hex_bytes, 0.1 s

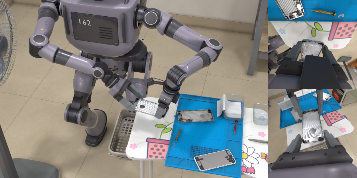R -16 1189 1316, 72 63 -28, -37 1 -93, 77. L 95 1192 1269, -24 96 10, -40 -1 -92, 77. Camera 1293, -1 65 76, 100 2 0

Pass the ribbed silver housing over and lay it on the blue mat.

800800800800800800000800800800800800800478
